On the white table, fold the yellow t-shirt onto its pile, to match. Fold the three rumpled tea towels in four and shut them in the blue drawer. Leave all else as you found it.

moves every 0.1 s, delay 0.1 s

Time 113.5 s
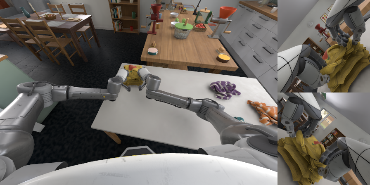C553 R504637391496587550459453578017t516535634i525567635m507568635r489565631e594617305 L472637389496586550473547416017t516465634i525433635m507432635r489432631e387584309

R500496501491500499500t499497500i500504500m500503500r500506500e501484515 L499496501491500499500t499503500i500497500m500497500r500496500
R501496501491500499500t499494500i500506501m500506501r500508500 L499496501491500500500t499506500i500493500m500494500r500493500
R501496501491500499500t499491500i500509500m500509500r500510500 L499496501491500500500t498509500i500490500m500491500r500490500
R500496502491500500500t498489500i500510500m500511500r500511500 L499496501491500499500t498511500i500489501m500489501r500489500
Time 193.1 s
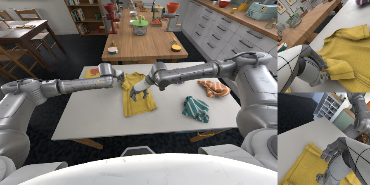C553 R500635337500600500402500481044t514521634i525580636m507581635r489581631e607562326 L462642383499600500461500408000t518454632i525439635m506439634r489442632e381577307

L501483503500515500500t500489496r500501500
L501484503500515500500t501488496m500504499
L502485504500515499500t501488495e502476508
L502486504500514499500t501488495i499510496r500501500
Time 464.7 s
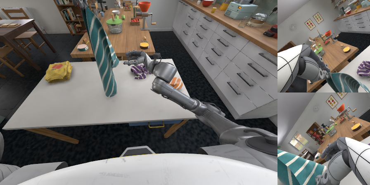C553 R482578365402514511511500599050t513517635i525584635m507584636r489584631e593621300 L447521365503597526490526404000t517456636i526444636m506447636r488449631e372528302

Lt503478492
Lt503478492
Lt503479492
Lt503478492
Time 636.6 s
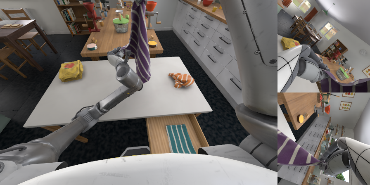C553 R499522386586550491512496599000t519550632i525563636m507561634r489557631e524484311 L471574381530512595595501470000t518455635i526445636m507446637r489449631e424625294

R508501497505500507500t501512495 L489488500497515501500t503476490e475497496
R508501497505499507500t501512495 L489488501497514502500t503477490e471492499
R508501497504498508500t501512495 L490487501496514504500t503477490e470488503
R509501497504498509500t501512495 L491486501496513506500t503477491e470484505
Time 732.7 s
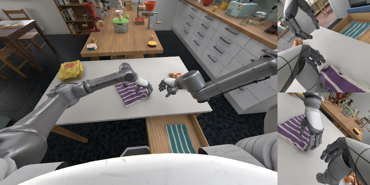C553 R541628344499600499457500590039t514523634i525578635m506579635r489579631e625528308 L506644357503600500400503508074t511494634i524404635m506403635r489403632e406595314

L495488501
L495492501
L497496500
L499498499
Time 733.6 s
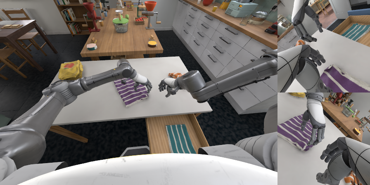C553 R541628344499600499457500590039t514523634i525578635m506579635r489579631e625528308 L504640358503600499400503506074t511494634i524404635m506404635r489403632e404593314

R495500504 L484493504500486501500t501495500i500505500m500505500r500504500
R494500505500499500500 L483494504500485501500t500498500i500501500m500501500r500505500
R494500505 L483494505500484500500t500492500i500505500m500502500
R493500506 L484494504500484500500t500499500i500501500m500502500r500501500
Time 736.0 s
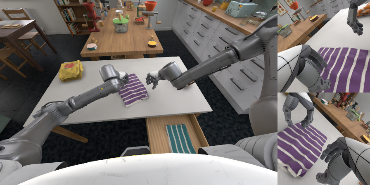C553 R520632364496600498452500588039t514523634i525578635m506579635r489579631e606531325 L472635367505600500477501403035t514474634i525424635m506423635r489420632e393611295

R486502511500499501500 L492502501500484499500t500501500
R485503512500499501500e483503510 L492502501500484499500
R484504512e483504510 L492502500500484499500
R483504512500500502500e482507510 L492503500500484500500
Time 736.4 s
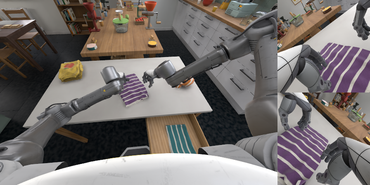C553 R513634370494600497451500587039t514523634i525578635m506579635r489579631e598533330 L468636368507600501504501400039t514477634i525422635m506422636r489420632e396615294

R482504513e484508509 L493503501500485500500
R481505514500499501500e481509510 L493504502500487499500
R479507515e477509511 L493505501500490499500
R477510516e476512511 L495507501500494500500
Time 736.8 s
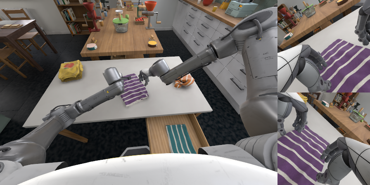C553 R505636376492600496450500587039t514523634i525578635m506579635r489579631e590536334 L465638369509600503524501403039t514477634i525422635m506422636r489420632e399618293

R477515516e475518511 L495511501
R480514513e478517509 L496510501
R486510509501500501500e484514506 L497506500
R493505504 L499503499
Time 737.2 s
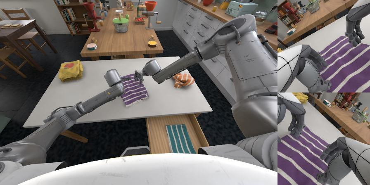C553 R496642382492600496450500587039t514523634i525578635m506579635r489579631e581541338 L463642370508600503528500404039t514477634i525422635m506422636r489420632e399619291

hold
R500499499
hold
R500500499 L500501499
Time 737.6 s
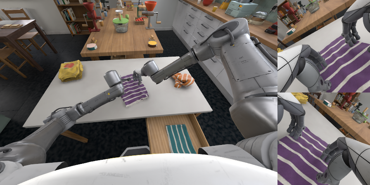C553 R495643383492600497450499587039t514523634i525578635m506579635r489579631e581542338 L463643370508600503528501404039t514477634i525422635m506422636r489420632e399619291

R500507499 L499507499
R499514499 L499514499
R499518498 L499518499
R499517498 L499517498501500500500
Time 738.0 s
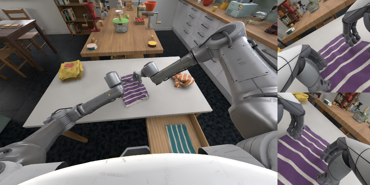C553 R495646383492600497450499587039t514523634i525578635m506579635r489579631e580545338 L463646370508600503528501404039t514477634i525422635m506422636r489420632e399620290

R499510499 L499510498
hold
hold
hold
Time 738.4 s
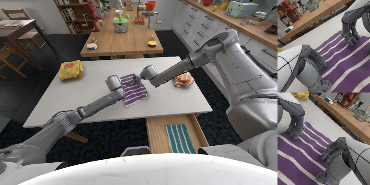C553 R494651383492600497450499587039t514523634i525578635m506579635r489579631e580550338 L463651370508600504528501404039t514477634i525422635m506422636r489420632e399622287

R501499499500500499500
R500501499 L500500500
R499502498500500500500
R500503498 L500501499
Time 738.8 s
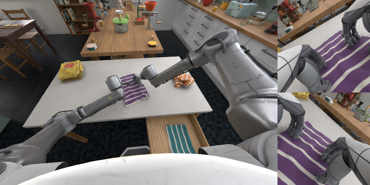C553 R494651383492600496450499587039t514523634i525578635m506579635r489579631e580550338 L463651370508600504528501404039t514477634i525422635m506422636r489420632e399622287

R500503499
R500503499 L501500499
R500503499t500501500m500499500r500498500 L501500499t500498500i500502500m500502500r499502500
Rt500504500i500499500r500496500 L500501500t501493499i500503499m500502499r499505500
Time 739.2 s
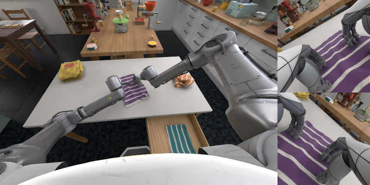C553 R494652383492600497450499587039t514523634i525578635m506578635r489579631e580551339 L463652370508600504528501404039t514477634i525422635m506422636r489421632e399622287

Rt501512498i500494499m500497500r500495500 Lt501487498i500506499m500504499r500507500
Rt502520496i499490498m500495499 L500501500t501485497i499507499m500504499
R500503498t502520495i499489498m500494499r500497500 L500501499t500493499i500504500r500504500
Rt500510497i500494499r500496500 Lt499499500m500502500r500503500
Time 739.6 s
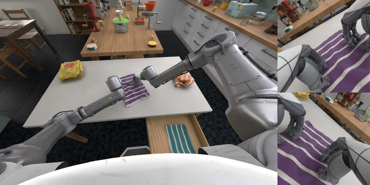C553 R494653383492600497450499587015t517540631i524569633m506574634r489574631e580552338 L463652370508600504528501404019t517463632i524429634m506426634r489428632e399622287

R501502498t499500501i500499501m500497501r500496500 L500500499t499503501m500502500r500504500
Rt498494502i500502501r500496500 L500501499t499504501
Rt498493503i500502501r500497500
R501503498t498494502r500497500 L501501499t499503501r500501500
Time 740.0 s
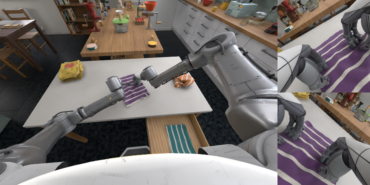C553 R494653383492600497450498587015t517538632i524568634m506571634r489569631e580552339 L463653370508600504528502404021t516466633i525429635m506428634r489432632e399622287

Rt499495502i501502501 L501502499i500499501m500500501
Lt499503501
R501504499t499496501m500500501r500499500
Rt499495501i500502500m500501501r500501500 L500502499t499504501m500499501r500499500
R501503498t499492501i500503500m500503501r500505500 Lt499505501i500498500m500498501r500495500
Rt498491501i500504500m500504501r500508500 Lt499506501m500497501r500493500
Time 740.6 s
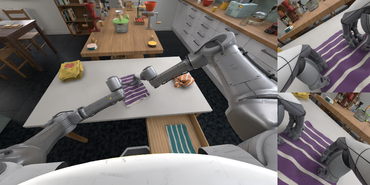C553 R494653384492600497450499587019t516536633i525570635m506570634r489567631e580552339 L463653370508600504528502404022t516467634i525428636m506428635r489432632e399622287

Rt498491501m500504501r500507500 Lt499507501i500498500
Rt498492502m500505502 Lt499508501m501496501
Rt499492501 L500501499t499508501
Rt499492501m500505502 Lt498509501m501495501
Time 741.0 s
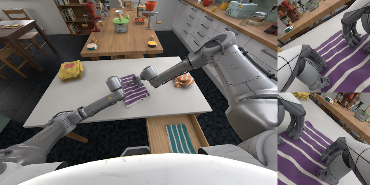C553 R494652384492600497450499587027t515530634i525574635m506573634r489575631e579552339 L463653370508600504528502404025t515468634i525426636m506428634r489425632e399622287

R501504499t499496501m500501502r500498500 Lt499507501i500502500m500497502r500502500
Rt500502500m500501501r500496500 L500502499
R501503499t501511498i499495499m500499500r500495500 Lt500498500m500499501r500504500
Rt502519495i499491498m500497499 Lt501491498i500505498m500502499r500505500
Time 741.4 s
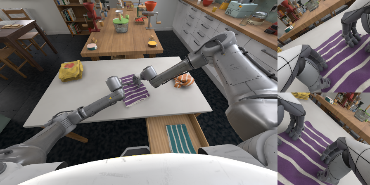C553 R494652384492600497450499587028t515529634i525574635m506572635r489572631e579552339 L463652370508600504528502404028t515472634i525427636m507427635r489427632e399622287

Rt502519495i499490498m500496499r500498500 Lt501485497i499507498m500503499
Rt500513496i500493498m500496499r500498500 Lt502480494i499510497m499505498
R501503498t499507498i500495499m500496500r500497500 Lt501485495m499505499r500502500
Rt499505499i500496499m500496500r500497500 Lt500490497i500506499m500505500r500502500
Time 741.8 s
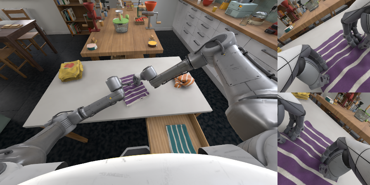C553 R494653384492600497450499587003t518547629i524564633m506569633r489569631e580552338 L463653370508600504528502404006t518456630i524436633m506430633r489431632e399622287

R501502498t499505498m500496500 Lt499495498m500504500r500502500
Rt499505498i499496499m500496500r500498500 L501501499t499495499i500505499m500503500r500502500
Rt499502500i500497500r500498500 Lt499497500m500503500r500503500
Rt498498501i500499500m500498500 Lt498501501i500502500m500502500
R501503498t499500501i500498500 L500502499t499500500m500502500r500502500
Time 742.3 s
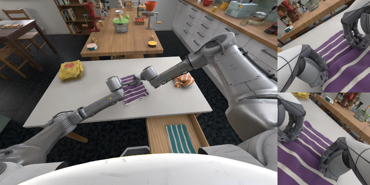C553 R494653384492600497450498587002t518548630i524564633m506567633r489565631e580552339 L463653370508600504528502404001t518452630i524437634m506433634r489435632e400623287

Rt499505499i500496499m500496500r500499500 Lt499499500i499503499m500502500r500502500
Rt500507497i499495498 Lt499497499i499504499m500503500
Rt500509496i499494498m500495500r500498500 Lt500492497i499507498m500504499
R500504499t500510496i499493498 Lt500491497
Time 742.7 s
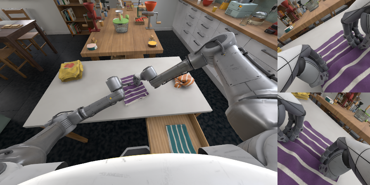C553 R494653384492600497450498587002t518547631i524563633m507566634r489563631e580552339 L463653370508600504528502404001t518454631i524438634m506434634r489437632e400623287

Rt500509496 Lt500490496m500504499r500501500
R501503498t500509497 Lt500490496i499507497
Rt500510496m500496499 Lt500490496i499508497m500504499r500502500
Rt500510496r500499500 Lt500490496
Rt500510496i499492498m500495499 Lt500490496
Rt500510496 Lt500490496m500504499
R501504498t500511496 Lt500490496
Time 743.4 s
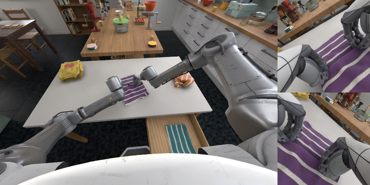C553 R494652384492600497450498587001t518546631i524562634m506565634r489561631e580552339 L463653370508600504528502404000t518453631i524438634m506435634r489439632e399623287

Rt500511496m499495499 Lt500490496
Rt500512496m499494499r500499500 Lt500490496
Rt500512496i499492497 Lt500490496
R501504498t500512496 Lt500490496
Rt500512495i499491497m500494498r500499500 Lt500490496
Rt501512495 Lt500490496
Rt501512495 Lt500490496
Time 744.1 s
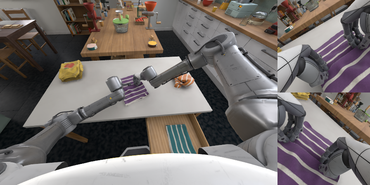C553 R494652384492600497450498587000t518547632i524562635m506564634r489560631e580552339 L463653370508600504528502404000t518453631i524438634m506436634r489439632e400623287

Rt501512495 Lt500490496
R501503499t501513495 L500501499t500490496
R501500499t501513495 L500498499t500490496
R501496499t501513495 L500494499t500490496m500504499
R501491499t501513495i499490497m500495499r500499501 L500489499t500490496
R501487498t501513495 L500486499t500490496i499509497m500502499
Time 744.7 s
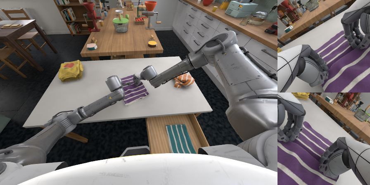C553 R494651383492600497450499587000t518547632i524562635m506562634r489560631e580551338 L463651370508600504528501404000t518453631i524438634m506438633r489439632e399622287

R501485498t501513494r500498500 L500484499t500490496m500502500r500501500
R501484499t501514494i499489496m500495498 L500485499t500489496
R501485499t501514494 L500485499t500489496
R501486500t501514494m500495498r500499500 L500485499t500489496i499510497m500502499r500501500
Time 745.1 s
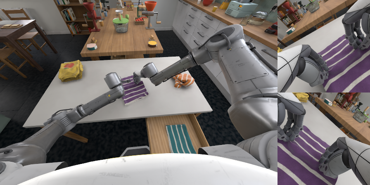C553 R494645383492600497450499587000t518547632i524562635m506561634r489558631e581546338 L463645370508600504528501404000t518452631i525438634m507439634r489440632e399621289

R501487500499500500500t501514494 L500486499499500500500t500489496
R500489499t501514494 L500489499t500489495m500503499r500501500
R500491499t501514494e494490501 L500491499t500488495i498511496r500501500
R500494499t501514494 L500494499t500488495
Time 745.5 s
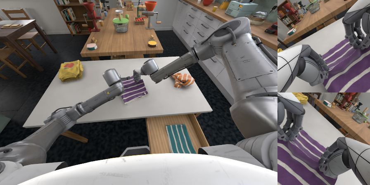C553 R494641383492600496450500587000t518547632i524562635m507561634r489557631e581541338 L463640370508600503528500404000t518452631i525438635m507440634r489441632e400619291

R500496499t501514494 L500496499t500488495
Rt501514494 Lt500488495r500501500
Rt501514494 Lt500488495
Rt501514494 Lt500488495
R500498499t501514494 L500498499t500488495
R500493499t501514494 L500494499t501488495
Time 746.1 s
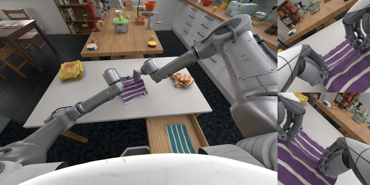C553 R494640383492600496450500587000t518547632i524562635m507561634r489557631e580540338 L463640370508600503528500404000t518452631i525438635m507440634r489442632e400619291

R500487499t501514494 L500488499t501488495
R500482499t501514494 L500483499t501488495e498493509
R500479498t501514494 L500480499t501488495
R500477498501500500500t501514494 L500478499501501500500t501488495
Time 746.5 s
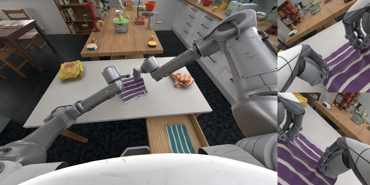C553 R494634383492600496450499587000t518547632i524562635m507561634r489557631e581533337 L463634370508600503528501404000t518452631i525438635m507440634r489443632e399616294

R500477499t501514494 L501477499t501488495
R500477499t501514494 L500477499t501488495
R500477499t501514494 L500478499t501488495
R500478498t501514494e495479496 L500479498t501488495
